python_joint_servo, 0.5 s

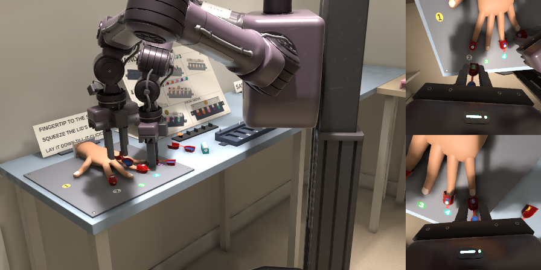R joints 112 1 -116 102 -61 17 8, 389 47 20, 0 0 -100, 4 -100 0, 25. L joints 128 44 -123 116 -73 21 -69, 435 200 106, 0 0 -100, -72 -69 0, 24. Torso joints 622. Base. Camera 93 1110 493, 13 -93 -34, -99 -13 -3
right.servo_j([1.961, 0.025, -2.018, 1.788, -1.062, 0.290, 0.142])
right.gripper.move(0.025)
left.servo_j([2.236, 0.768, -2.155, 2.027, -1.283, 0.369, -1.199])
left.gripper.move(0.024)
torso.move(0.622)
base.move(0.000, 0.000, 0.000)

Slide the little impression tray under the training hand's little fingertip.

right.servo_j([1.953, 0.012, -2.041, 1.713, -1.058, 0.315, 0.083])
right.gripper.move(0.021)
left.gripper.move(0.021)
